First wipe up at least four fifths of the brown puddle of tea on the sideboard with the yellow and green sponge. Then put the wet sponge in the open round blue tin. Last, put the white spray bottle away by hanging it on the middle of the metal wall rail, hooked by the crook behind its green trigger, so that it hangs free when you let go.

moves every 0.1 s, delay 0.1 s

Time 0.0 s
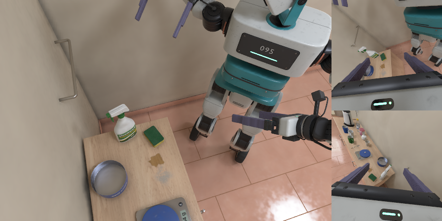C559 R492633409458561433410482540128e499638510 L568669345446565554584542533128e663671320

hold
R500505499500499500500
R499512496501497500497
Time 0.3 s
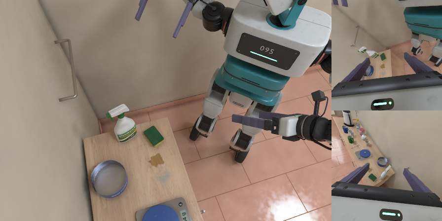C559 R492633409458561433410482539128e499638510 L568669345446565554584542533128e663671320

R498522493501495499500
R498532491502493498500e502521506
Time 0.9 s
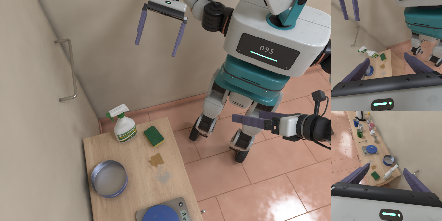C559 R490655403472565430404483522120e501649514 L569669346446565554584542533128e663671320

R497549486503488498500
R497549487503488498500
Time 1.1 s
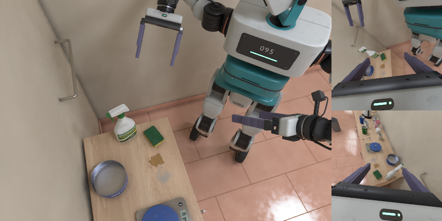C559 R490666400480567429402484513120e504650516 L568669345446565554584542533128e663671320

R497550487504489498495
R497550487504489499500
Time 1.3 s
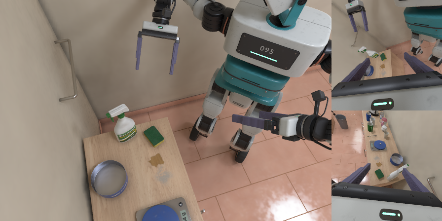C559 R489677397488569429401486503115e505650517 L568669345446565554584542533128e663671320

R497550487503489499500
R497549488503489498500e483501486
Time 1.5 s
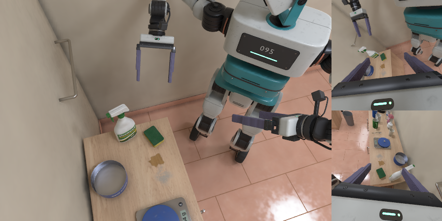C559 R489688393495571430401487494115e503649515 L568669345446565554584542533128e663671320

R497550488503488498495
R496550487503488499500
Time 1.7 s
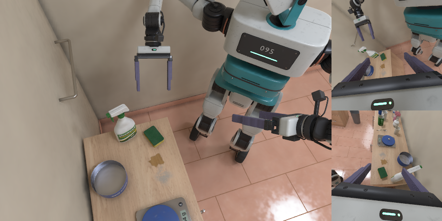C559 R488698391502572431402488485110e499649512 L568669346446565554584542533128e663671320

R497550488504489499500
R497549488504489498500
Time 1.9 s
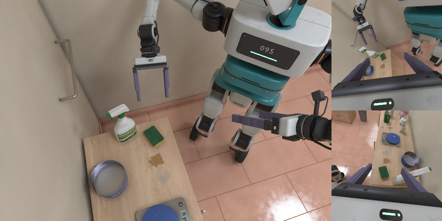C559 R488707388508573433403489477110e494649508 L568669346446565554584542533128e663671320

R497549488503489498495
R497549488503489499500
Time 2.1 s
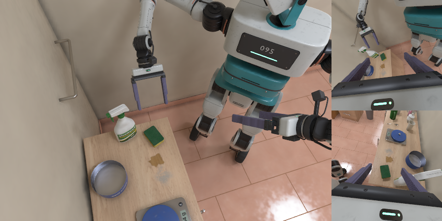C559 R487721385517575437406493467105e489651501 L568669345446565554584542533128e663671320

R496548488503489499500
R496548488503489498500
